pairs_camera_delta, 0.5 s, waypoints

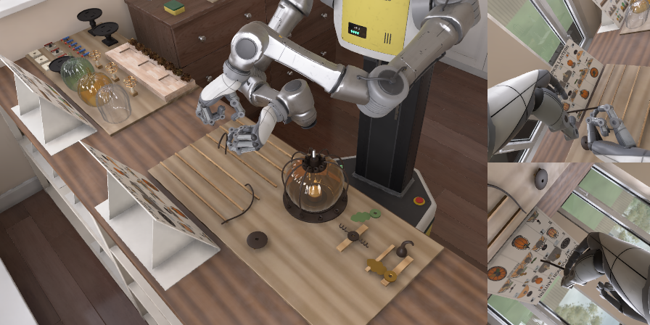R -46 -61 1332, -97 14 22, -2 81 -58, 0, tips 18 43 122, 20 57 124, 7 49 68, -11 47 61. L -52 -106 1237, 20 73 65, 98 -21 -6, 26, tips 15 -22 122, 17 -80 123, 7 -47 80, -11 -43 71. Base. Camera 1903, -10 -72 -69

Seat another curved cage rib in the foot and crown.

R: position x=+1 y=-1 z=+1 rotation rx=-0.3 ry=-0.7 rz=-3.3 grip=+1 thumb thumb_x=+0 thumb_y=+7 thumb_z=-3 index index_x=+1 index_y=-6 index_z=-3 middle middle_x=+0 middle_y=+0 middle_z=+0 ring ring_x=+0 ring_y=+0 ring_z=+0 | L: position x=+2 y=+8 z=+6 rotation rx=+0.1 ry=+0.7 rz=+3.3 grip=-15 thumb thumb_x=+2 thumb_y=-12 thumb_z=+0 index index_x=+1 index_y=+12 index_z=+0 middle middle_x=+0 middle_y=+0 middle_z=+0 ring ring_x=+0 ring_y=+0 ring_z=-1 | base forward=+0 left=+0 turn_left=+0.0
